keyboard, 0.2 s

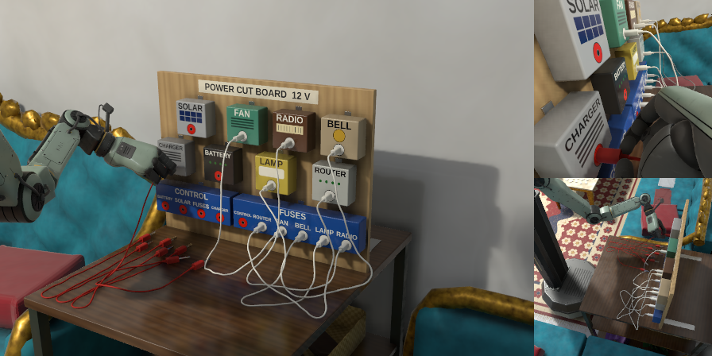R -271 505 1615, 43 70 57, 83 -4 -56, 0, tips 20 43 129, 24 69 133, 8 54 75, -14 52 68. Base. Camera 694, 0 31 95, 100 1 0

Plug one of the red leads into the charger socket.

-
